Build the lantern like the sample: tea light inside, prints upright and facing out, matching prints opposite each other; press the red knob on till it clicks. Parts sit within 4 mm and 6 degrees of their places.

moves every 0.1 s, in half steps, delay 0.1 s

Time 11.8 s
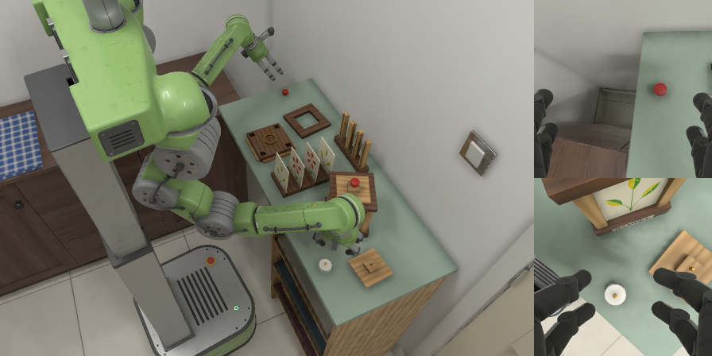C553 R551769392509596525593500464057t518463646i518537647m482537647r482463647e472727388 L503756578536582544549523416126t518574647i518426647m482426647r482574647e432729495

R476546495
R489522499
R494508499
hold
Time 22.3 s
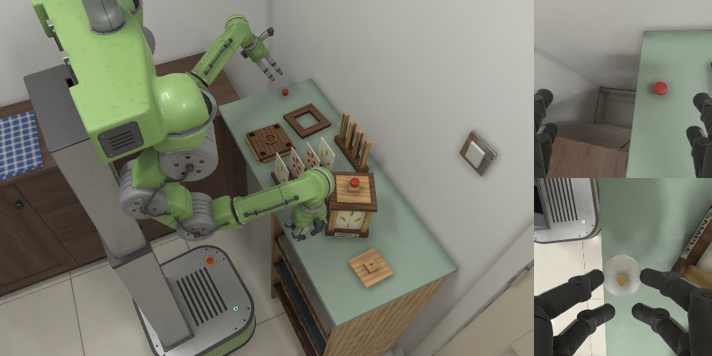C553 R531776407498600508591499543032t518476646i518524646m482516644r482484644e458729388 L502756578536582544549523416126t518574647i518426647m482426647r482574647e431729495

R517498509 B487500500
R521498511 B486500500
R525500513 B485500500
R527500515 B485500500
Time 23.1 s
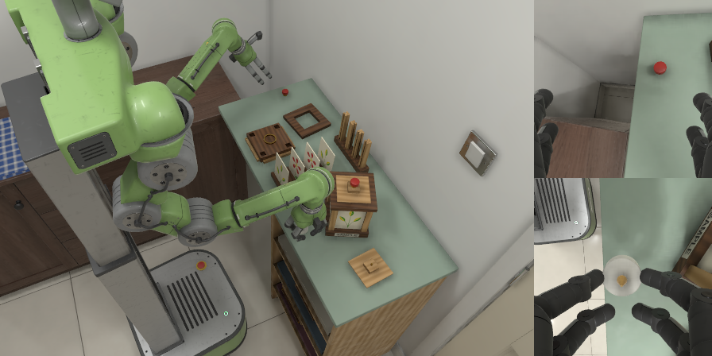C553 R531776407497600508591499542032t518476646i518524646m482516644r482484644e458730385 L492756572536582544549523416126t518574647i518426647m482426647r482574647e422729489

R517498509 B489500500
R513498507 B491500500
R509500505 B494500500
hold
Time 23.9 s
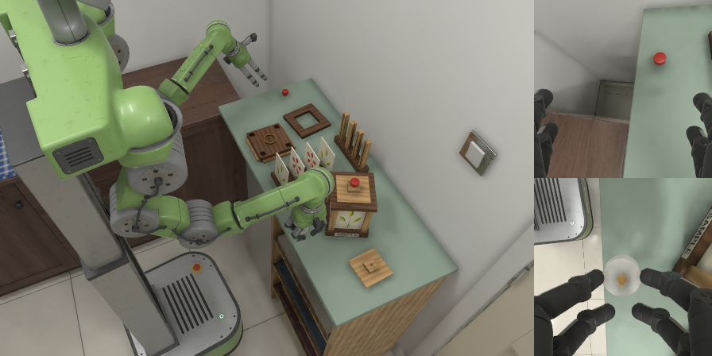C553 R531776407498600508591499543032t518476646i518524646m482516644r482484644e459730384 L488756570536582544549523416126t518574647i518426647m482426647r482574647e417729487

hold
R490490510500498500500
R484480525500496500500
R483468543500494500500
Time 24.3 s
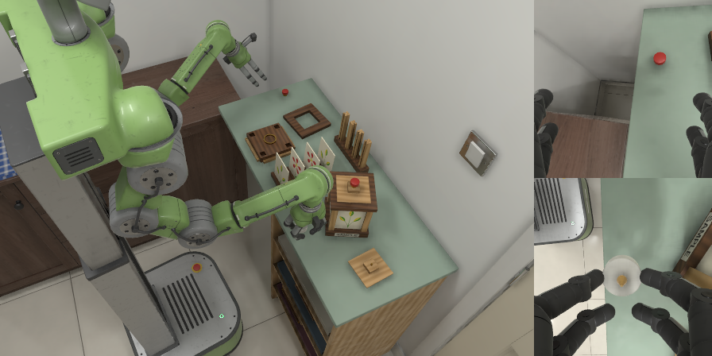C553 R530775408498600508590499543032t518476646i518524646m482516644r482484644e458729384 L487756569536582544549523416126t518574647i518426647m482426647r482574647e417729487

R481460557500492500500
R481454570500488500500
R481450580500484500500
R486450587501482502500e526466528 Le501502502
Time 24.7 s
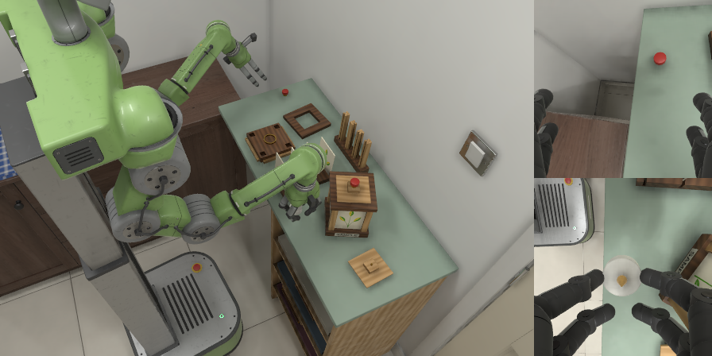C553 R526767421497600507587499549032t518476646i518524646m482516644r482484644e459727386 L488756570536582544549523416126t518574647i518426647m482426647r482574647e417729487

R487454591501480502500
R486458594501478502500
R483464593500478500500
R482470595503478500500
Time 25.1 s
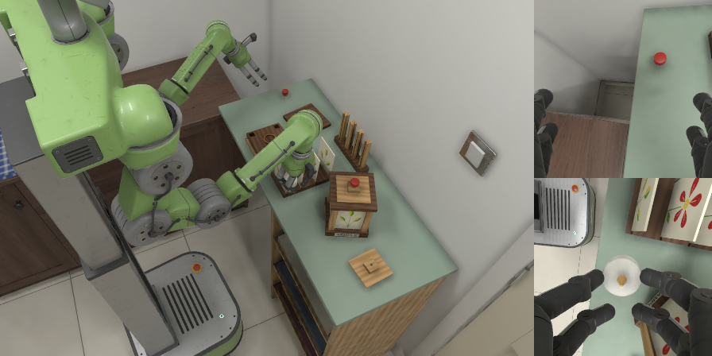C553 R523758440496600506579500562032t518476646i518524646m482516644r482484644e465720393 L488756570536582544549523416126t518574647i518426647m482426647r482574647e417729487

R482476595503478500500
R482484597503476500500
R480492599500476500500
R480502599500476500500
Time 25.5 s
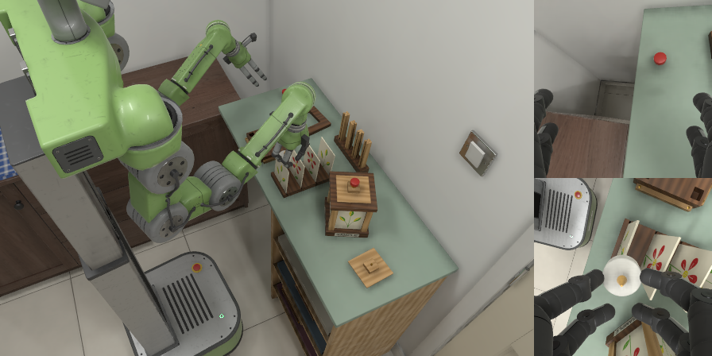C553 R520754460494600505568500574032t518476646i518524646m482516644r482484644e471716403 L488756570536582544549523416126t518574647i518426647m482426647r482574647e417729487

R480512599503478500500
R482522595503478500500
R481530593503480500500
R480538589502480499500
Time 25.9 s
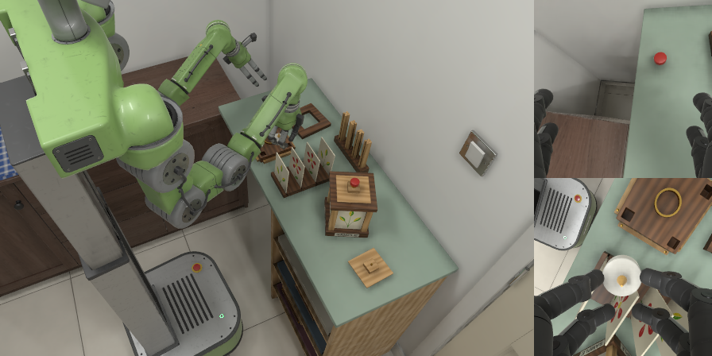C553 R516757481493600504555501584032t518476646i518524646m482516644r482484644e475715417 L488756570536582544549523416126t518574647i518426647m482426647r482574647e417729487

R480544586502482499500
R481552583503484500500
R483560576503486500500
R485570559504488499500
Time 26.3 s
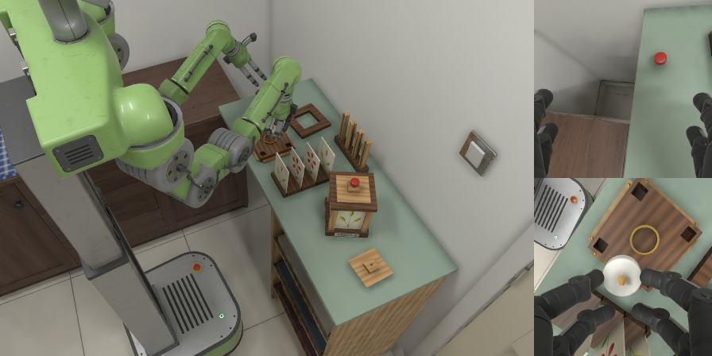C553 R511767500492600502544502590032t518476646i518524646m482516644r482484644e478714430 L487756570536582544549523416126t518574647i518426647m482426647r482574647e417729487

R489572541
R493564520503498498500
R498546507i500493498
R500526497
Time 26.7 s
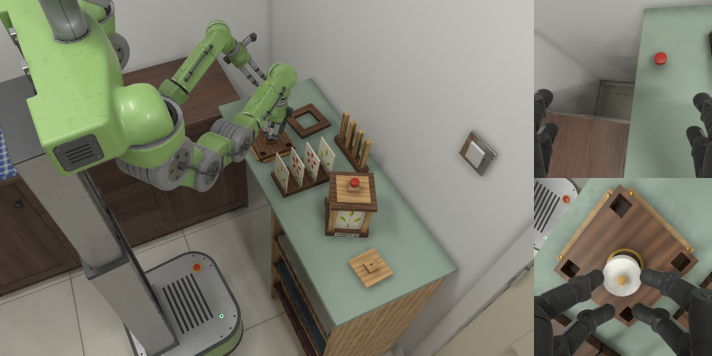C553 R509780508493600502540501592032t518476646i518524646m482516644r482484644e478713437 L488756570536582544549523416126t518574647i518426647m482426647r482574647e417729487

R502508496503500500500
hold
hold
hold
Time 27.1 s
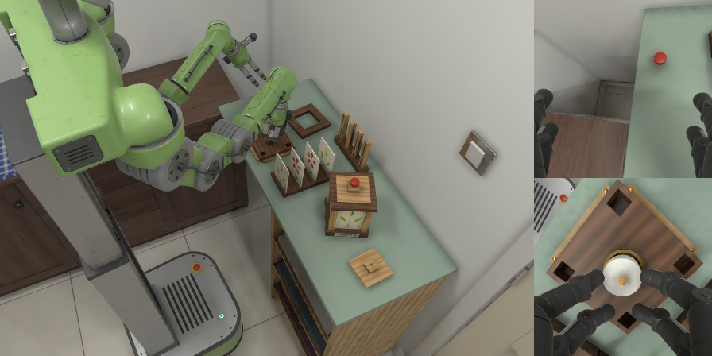C553 R510782508493600503540500592032t518476646i518524646m482516644r482484644e478713437 L487756570536582544549523416126t518574647i518426647m482426647r482574647e417729487

hold
R499498496r500499500
R501498494m500501501
hold
R499498496
Ri500492498m500499499r500501500
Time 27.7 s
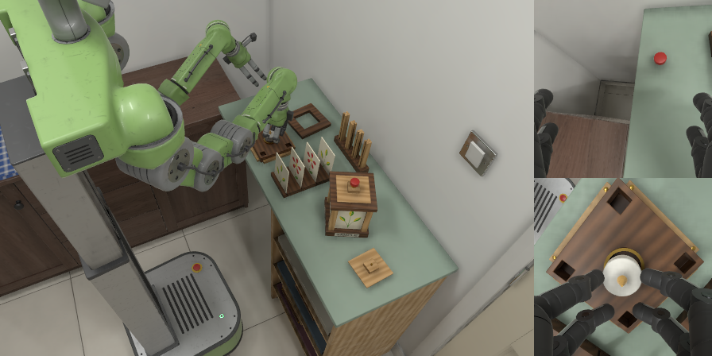C553 R510783508493600503540500592032t518476646i518524646m482517645r482483644e478714437 L487756570536582544549523416126t518574647i518426647m482426647r482574647e417729487

hold
R499498498
R498500501
Re506478511
R497502500
R499504498500500500500
